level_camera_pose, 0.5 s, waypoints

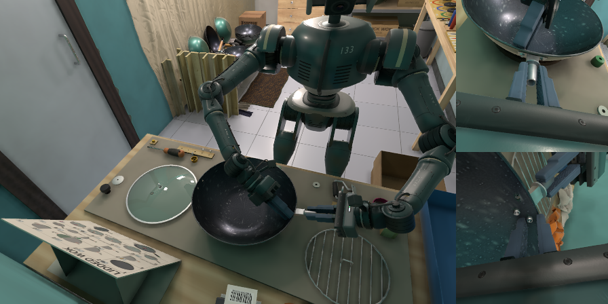R 110 652 391, 67 47 -57, 35 -88 -32, 15. L 179 643 384, -84 42 35, 39 0 92, 14. Base. Camera 748, -7 69 72, 100 10 0
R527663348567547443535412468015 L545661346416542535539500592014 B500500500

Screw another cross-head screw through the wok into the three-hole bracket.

R528662348576534444564442551015 L545661346417542536540500592000
